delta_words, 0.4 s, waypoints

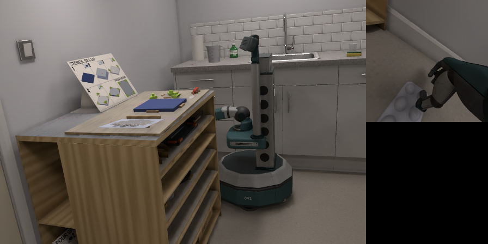R -210 1173 2308, -6 99 -14, -90 0 43, 28, tips 16 17 107, 16 76 107, 6 43 75. Base. Camera 1227, -3 28 96, 100 9 0

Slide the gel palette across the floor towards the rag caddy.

R left 4 down 28 near 13 tipaway 5 ccw 10 tipright 5 close 6t501503499i500498499m500500500 B500500500
